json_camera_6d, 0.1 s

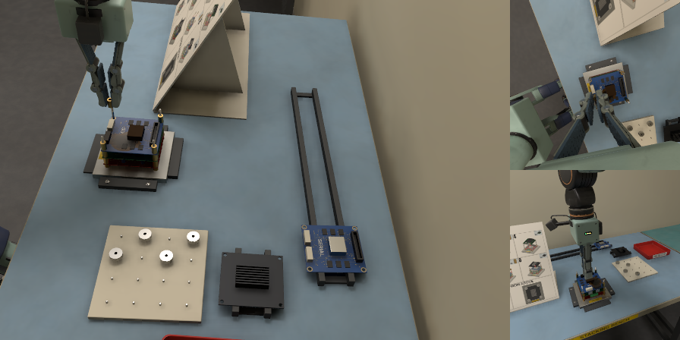R -246 -128 831, -9 67 73, 100 7 6, 8. Base. Camera 675, 9 -68 -73
{"arm": {"position": [-0.246, -0.128, 0.831], "rotation": [0.010, -0.736, 0.677, 0.996, 0.067, 0.059], "gripper": 0.008}, "base": [0.000, 0.000, 0.000]}

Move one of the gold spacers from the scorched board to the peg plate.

{"arm": {"position": [-0.236, -0.095, 0.799], "rotation": [0.010, -0.734, 0.679, 0.996, 0.068, 0.059], "gripper": 0.000}, "base": [0.000, 0.000, 0.000]}
